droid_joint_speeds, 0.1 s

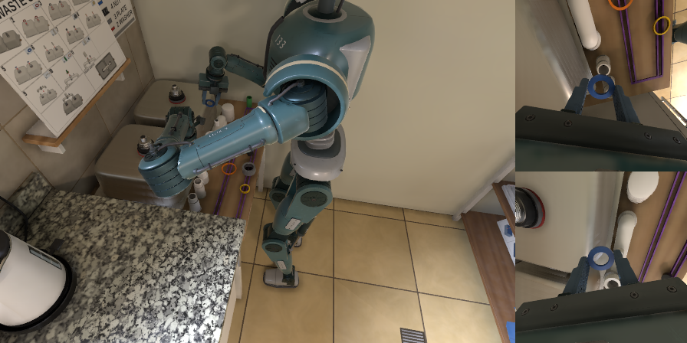R joints 7 14 -14 118 10 -108 89, 410 -216 185, 25 -5 -97, -91 -34 -22, 40. L joints 75 36 -105 109 71 -72 -42, 382 119 172, -1 -1 -100, -87 50 0, 40. Torso joints 494. Base. Camera 73 738 927, 9 -64 -77, -99 -16 2

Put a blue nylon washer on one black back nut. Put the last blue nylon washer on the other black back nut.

[0.77, -0.08, 0.14, -0.81, 0.16, -0.09, -0.06, 0.74, 0.22, -0.31, 0.22, -0.60, 0.44, -0.18, -0.42, 0.74, 0.003, 0.000, 0.000, 0.00]
